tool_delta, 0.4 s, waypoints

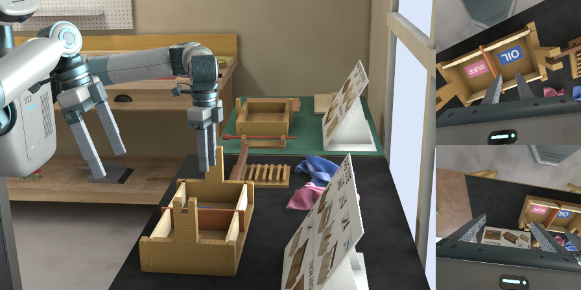R -239 414 1188, 30 95 -4, 14 0 99, 128. L -47 557 1537, 0 100 -1, 38 0 92, 38. Base. Camera 1559, -1 31 95, 100 3 0

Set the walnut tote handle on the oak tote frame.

R500500500500500500500 L518632449500501553500 B500500500
